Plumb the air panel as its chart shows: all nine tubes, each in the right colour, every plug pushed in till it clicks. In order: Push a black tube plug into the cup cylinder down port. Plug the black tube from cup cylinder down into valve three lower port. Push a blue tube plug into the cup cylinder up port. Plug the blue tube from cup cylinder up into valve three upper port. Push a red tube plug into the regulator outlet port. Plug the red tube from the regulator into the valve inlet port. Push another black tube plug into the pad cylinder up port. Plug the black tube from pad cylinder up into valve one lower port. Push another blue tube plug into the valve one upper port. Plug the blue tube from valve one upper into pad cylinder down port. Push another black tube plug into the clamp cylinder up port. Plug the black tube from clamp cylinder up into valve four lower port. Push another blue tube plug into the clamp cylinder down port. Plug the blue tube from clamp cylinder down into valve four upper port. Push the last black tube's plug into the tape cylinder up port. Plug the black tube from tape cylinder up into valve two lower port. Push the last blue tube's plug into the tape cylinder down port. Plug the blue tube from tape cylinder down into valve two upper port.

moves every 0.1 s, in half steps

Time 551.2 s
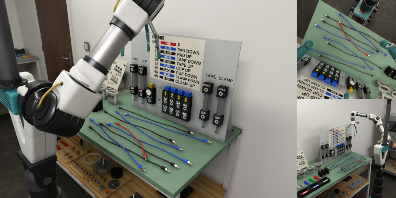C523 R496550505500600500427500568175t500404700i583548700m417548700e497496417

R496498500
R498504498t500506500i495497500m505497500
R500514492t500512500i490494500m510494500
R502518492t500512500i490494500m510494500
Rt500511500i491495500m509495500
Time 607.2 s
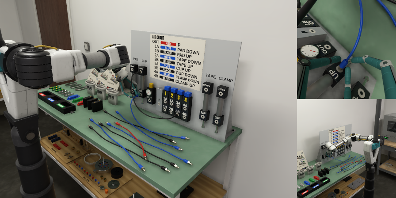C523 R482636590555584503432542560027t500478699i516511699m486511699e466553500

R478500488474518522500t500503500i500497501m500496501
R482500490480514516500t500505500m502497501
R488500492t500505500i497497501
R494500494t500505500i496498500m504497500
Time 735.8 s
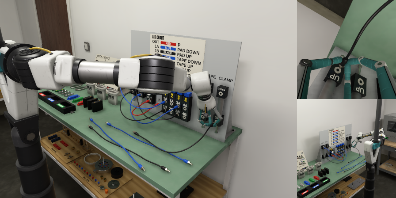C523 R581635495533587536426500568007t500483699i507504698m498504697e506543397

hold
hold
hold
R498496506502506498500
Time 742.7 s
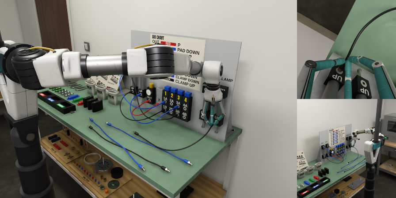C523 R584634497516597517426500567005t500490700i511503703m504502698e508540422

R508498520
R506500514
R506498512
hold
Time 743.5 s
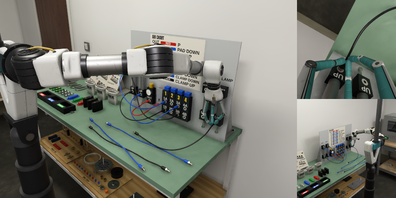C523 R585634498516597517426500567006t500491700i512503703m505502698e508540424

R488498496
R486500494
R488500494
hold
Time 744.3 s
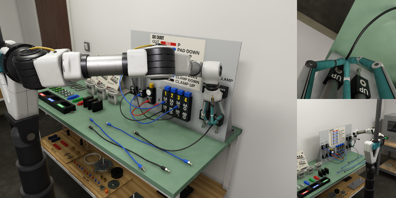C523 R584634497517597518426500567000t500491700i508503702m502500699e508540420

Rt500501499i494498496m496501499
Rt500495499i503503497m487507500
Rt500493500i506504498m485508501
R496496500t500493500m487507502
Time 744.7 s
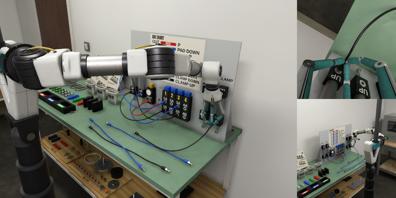C523 R584634497516597518426500567005t500488699i509505699m496503698e508540420

Rt500497501m492504502
Rm498501501
hold
R490486494t500495500i505503500m497502500
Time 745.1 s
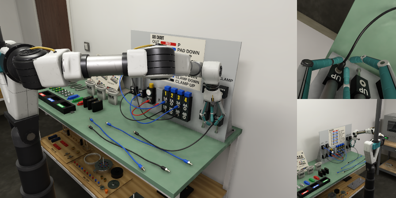C523 R584634497516597518426500567020t500484700i514508699m485509700e508540420

R482468484
R464452469502496500500
R441448449502488502500e489476410
R417460447504478502500e485484394
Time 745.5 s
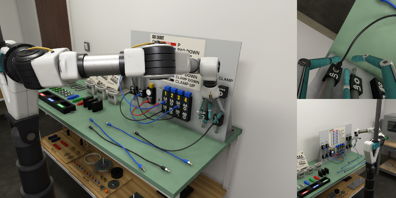C523 R578627492516597519423500564030t500479700i518511699m482511700e508537411

R402480465506466502500e483496402
R392498494508458504500e485506426
R392510516510454504500
R394514527510452506500
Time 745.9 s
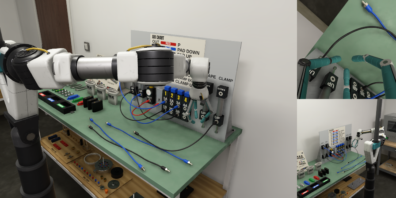C523 R563627490510596526412497548030t500479700i518511699m482511700e505536396

R394518531510452504500
R396518531510452504500
R396518533510452504500
R396518533508452504500e500506498
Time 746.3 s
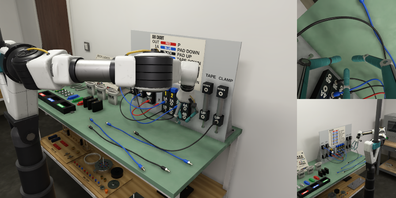C523 R543630496499594533402493518030t500479700i518511699m482511700e504539392

R396518533510452504500
R396518535510454504500
R396518533510454504500
R396518533510454504500
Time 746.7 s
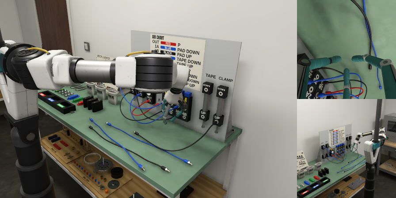C523 R528633502490593536401491495030t500479700i518511699m482511700e504540392

R396516535510452504500
R397516537510452504500e508508528
R396518535508452504500e508506530
R396520535508452504500e511508540
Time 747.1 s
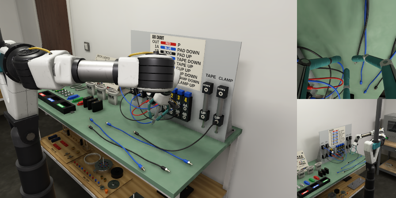C523 R508637508476590536407490464030t500479700i518511699m482511700e506541396

R398522535510454504500e511512542
R401532539510454504500e511518548
R403546541510458504500e511520556
R417560539508466502500
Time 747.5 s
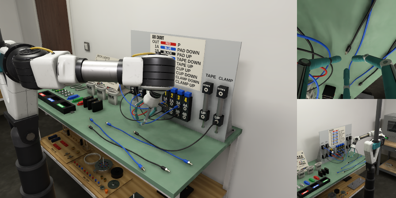C523 R491643515465588533420491441030t500479700i518511699m482511700e507543405

R440566531
R464556521
R482534508
R494514502500500500500
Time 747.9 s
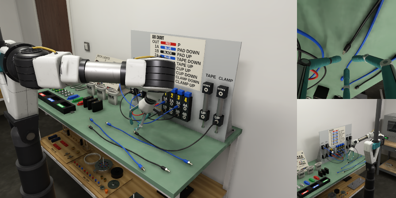C523 R485652518463587532424491436030t500479700i518511699m482511700e508548412

hold
hold
R496498500
R496502500
R498526500500498500500
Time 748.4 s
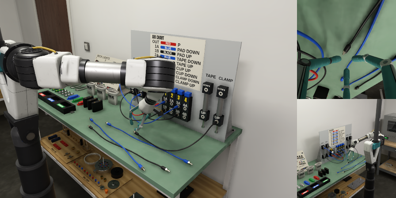C523 R486652518463587532424491436030t500479700i518511699m482511700e508548412

R498550498500496500500
R498560498
R498550500t500503500i498499500m503498500e500522516
R498534500t500505500i496498500m505497500
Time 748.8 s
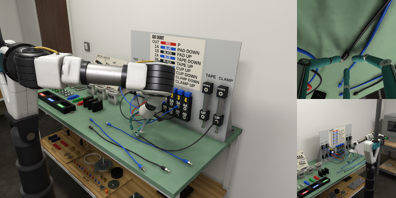C523 R486661518462587531425491435029t500479700i518511699m482510700e508552415

R498522500t500505500i496498500m505497500
R496516500t500505500i496498500m505497500
R496512498t500499500i496498500m505497500
Ri502500501m505497500
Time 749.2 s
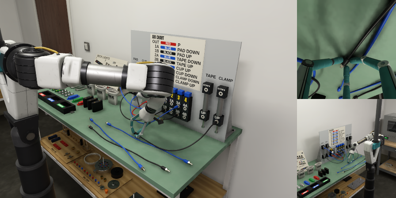C523 R486664518462587531425491435016t500484700i512509699m488507700e508553416

Rt500502499i503499501m502499499
Rt500513496i494494498m511493495
Rt500522492i483487492m521486489
Rt500527489i476482487m528481484
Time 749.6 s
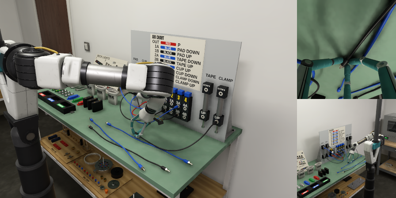C523 R486664518462587532425491435010t500485699i507508698m495507698e508553416

R496500500t500526490m522480487
R496494500t500524491i479482488m519479488
R496484500m518478488
R496472500i480481489
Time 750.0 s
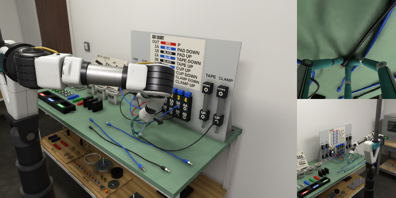C523 R486664518462587531425491435008t500486698i506507697m497507697e508553416

R498460500t500518495i488486494m509482494
R498450498t500517495i489486494m508482494
R498446500t500518494i490486494e500478482
R496458500t500521492e500482490
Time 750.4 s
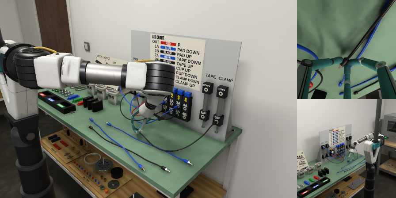C523 R486657518462587532425491435008t500484699i506506697m496505698e508551414

Rt500522492i491487494m508483494e500490494
hold
Rt500521493m507482494
hold
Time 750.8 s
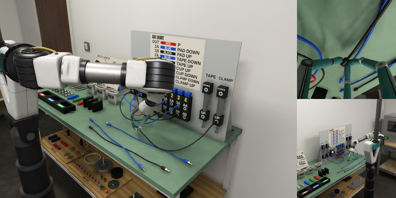C523 R486654518462587531425491435008t500484699i506506697m496505698e508549413

hold
Ri492487494m506481494
hold
R498498500
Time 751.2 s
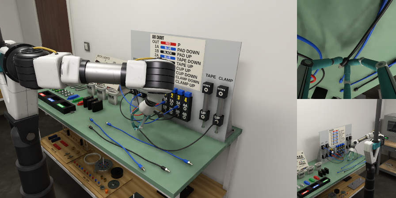C523 R486654518462587531425491435008t500484699i506506697m495505698e508549413

Ri493486495m505482495
hold
hold
R498498500
R492490492500504498500
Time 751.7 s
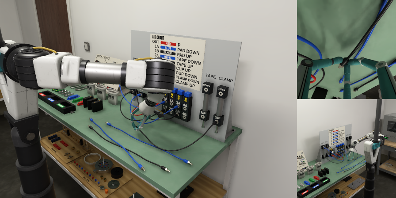C523 R486654518462587531425491435008t500484699i506506697m495505698e508549413

R482478476500512498500t500521492i494485495m505483495
R485466462500524500500
R503460454500536500500
R529464458500544500500e487486416
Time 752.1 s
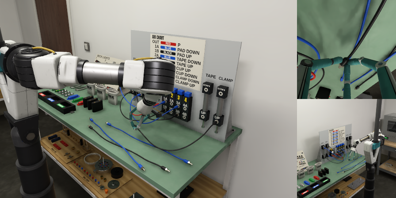C523 R485650513466587535418491443008t500484699i506505697m495504698e507547404

R550474465500548500500e483490426
R562484473500550500500e485496438
R566488481500550500500e487500448
R568490483500550500500
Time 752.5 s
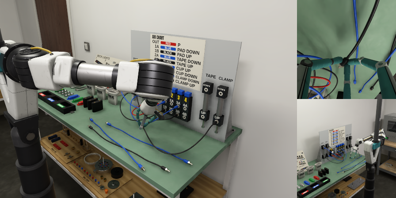C523 R496647509477587543406491468008t500484699i506505697m495504698e505546394

R570490485500550500500
R570490485500550500500
R570492487500550498500
R570492491500550498500
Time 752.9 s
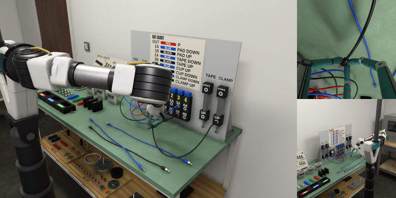C523 R509646506490587548400491497008t500484699i506505697m495504698e503547388

R570492499500550498500t501522492i494484495m504484496
R568494509500552500500
R566494519500552500500
R562496529500550498500
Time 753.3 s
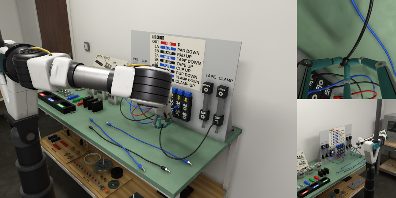C523 R522645507505587548404491526008t500484699i507505697m496504698e503548388

R559496539500550498500e515506546
R555498549500550498500e517506558
R553500555500550500500e519508572
R553500563500544500500e517508576
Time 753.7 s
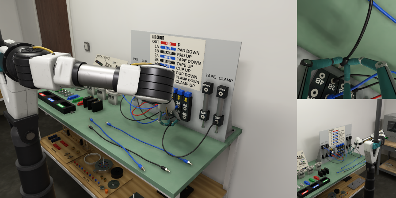C523 R532645514518588545415491552008t500484699i507505697m496504698e506549397

R559498569500532498500e515504580
R555498567500520498500t501522492i493485494m503484496
R549500557
R533498540
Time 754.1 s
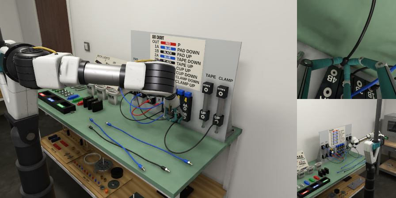C523 R543646525525588541424491564008t500484699i507505697m495504698e508550411

hold
hold
hold
R498498500
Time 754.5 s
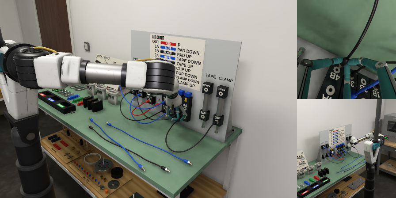C523 R545646528525588541424492564008t500484699i507505697m495504698e508550413

hold
R498498502
R502498508502500498500
R508498514504502498500
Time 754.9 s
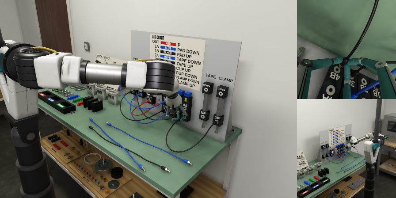C523 R546646528525587542424492564008t500484699i507505697m495504698e508550414

R512498518
R510498516
R510496516
R508496514
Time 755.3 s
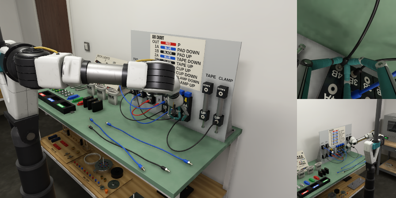C523 R548646531526587543424491565008t500483699i507505697m495504698e509551416

R510496514500500498500
R510496514t501523491i491484493m504483495
Rt501525490i488482491m506481493
Rt501528489i485481490m509479492
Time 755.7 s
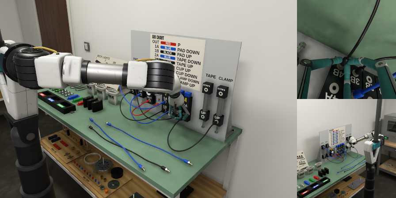C523 R549646532526587542424492565008t500483699i507505697m496504698e509551418

Rt501529488i483480489m509478491
Rt501529489m508478492
Rt501529489i484480490
hold
R500496504t501515495i492490496m505491497
R498496500t500500499i500500501m501500500
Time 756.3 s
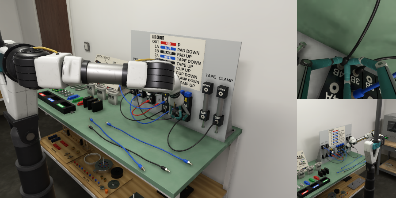C523 R549646533526587542424492565008t500483699i507505697m496504698e509551418

R496496500t500499500i501500500m499500500
R494496498t500499500i501500499m498501500
Rt500499500i501500499m497501500
Rt500498500i502501500m497501500
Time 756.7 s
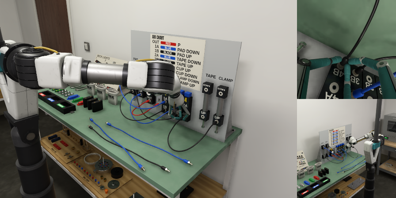C523 R549646532527587543424492565012t500480699i509506697m495505698e509551418

R492498496494500506500t500495500i508504501m490504501
R490498490482500514500i509504501m489505501
R486496488472502524500t500498500i507503501m491504501
R482496486466502528500t500502500i503501501e499466568
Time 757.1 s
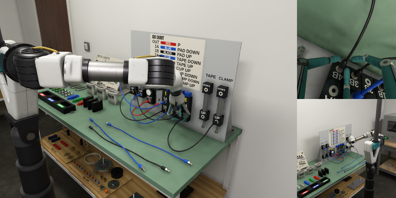C523 R548647530519592534425491566030t500476699i517510698m483510699e509549421

R480496488470500526500t500504500i498499501m503498500
R484496488m503498501
Rt500504500i497498500m503498500
R496498494t500504500i496498500m504497500
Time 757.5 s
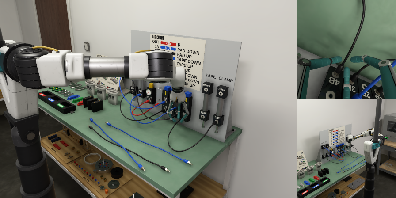C523 R545647528510597524426491567022t500481699i515509699m486508699e508545428

R500498498i496498500m504497500
R502498500t500504500i496498500m504497500
Ri496498500m504498500
Rt500504500i496498500m504497500
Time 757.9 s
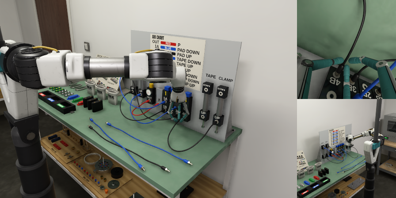C523 R546647528510597524426491567011t500486699i510506699m491506699e508545429

R500496500t500504500i496498500m504497500
Ri496497500m504497500
R498494502t500504500i496497500m505497499
R500492502t500505500i496497500m505496499
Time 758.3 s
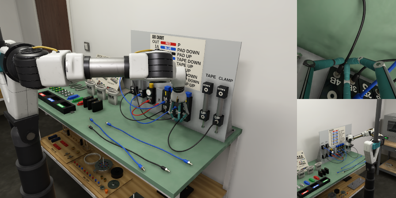C523 R546647528510597524426491567006t500488700i507504700m495504700e508546429

R502490506i495497500m505496500
R504492510t500501499i494496499
R506492512i493496499m506495499
R508494514t500502499i492495499
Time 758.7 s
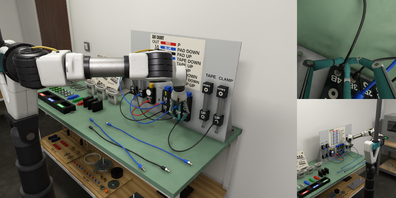C523 R547646529510597524426491567004t500486700i507503701m499503701e508545430

R508496514t500517494i479489489m518488490
R510496514t500532486i460479475m534478477
R510494514t500543478i447472461m546470464
R510492516i448472462m544470465
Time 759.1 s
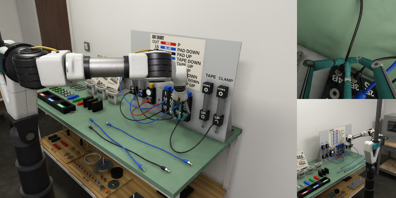C523 R548647529510597523426491567002t500489699i507502701m503502698e508546432

R512492518m543471466
R514492522502500498500
R510492520
R500494508
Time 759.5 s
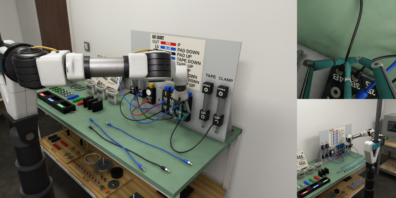C523 R548646530509597522427492567002t500489699i508502701m503502698e508546434

R496494502
R494494498
R492496498
Rm543472467
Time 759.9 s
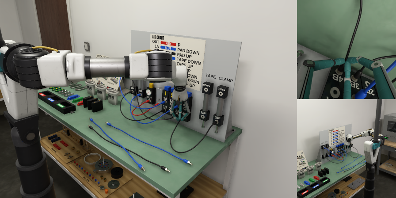C523 R548646530510597523426492567002t500489699i507501701m503501698e508546432

R494496500
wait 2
Rt500537482i452475467m538475471
Rt500521491i472487483m518487487
Rt500502499i497501496m493501499
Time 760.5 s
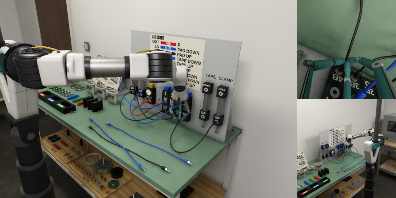C523 R548646530510597524426491567002t500489699i507502701m502502698e508546431

Rt500495501i507506499m484507502
Rt500494501i508506499m482506503
Rt500494501i508505500m483506503
Rt500498500i502502500
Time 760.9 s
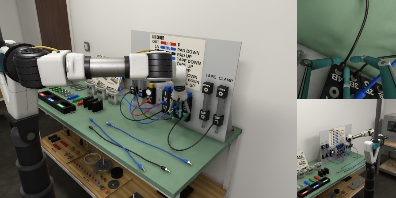C523 R548646530510597524426491567023t500482700i516509699m485509699e508546431

Rt500501500m496501501
R494486494t500497500i503502500m493503500
R488468484t500496500e500482480
R472452466500506500500m494502500e503472458
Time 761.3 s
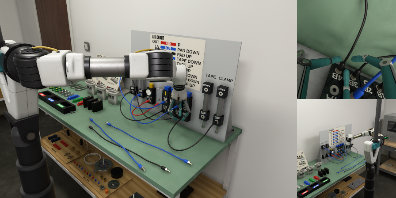C523 R547644529511597524426491567032t500479699i518511699m478512700e508545430

R451448445500514498500m497501500e503468432
R437458431500524496500m503499500
R435474427500534494500
R439488431500542494500m504498500
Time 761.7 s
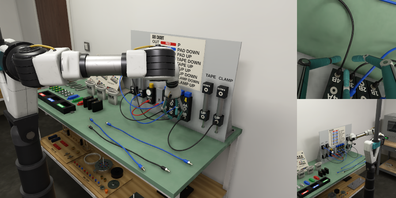C523 R538637518516596522436493577031t500479699i519511699m480511700e508540417

R443496435500546494500m502499500
R445498439500548494500
R445500437498548492500e495504456
R447502437498548492500e495504462
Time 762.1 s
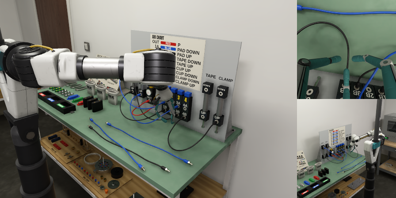C523 R530638507526595516459495591030t500479699i519511699m481511700e508541408

R449502437498546492500e496504466
R449502437500546492500
R449504437500548492500
R449504437500548492500
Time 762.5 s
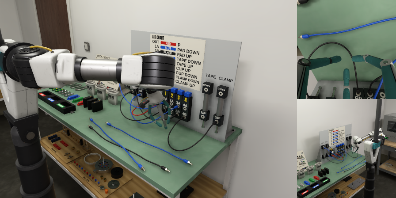C523 R523638495533594509485496599030t500479699i519511699m481511700e507542403

R449502439500548492500
R449502437498548492500
R449502437498548492500e498506490
R449502437498546492500
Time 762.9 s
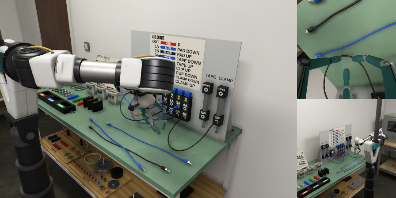C523 R515639484539592498512497599030t500479699i519511699m481511700e507545401

R451502439500546492500
R451502437500546492500
R451504437500548492500
R451504439498548492500
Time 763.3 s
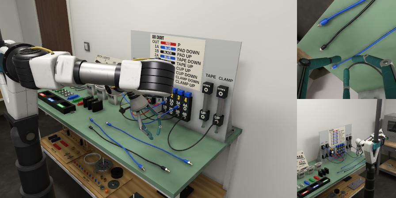C523 R508640473541590488538495592030t500479699i519511699m481511700e506546399

R451504439498548492500
R455504445498544492500
R463504453500536494500e498506492
R471504460500528496500
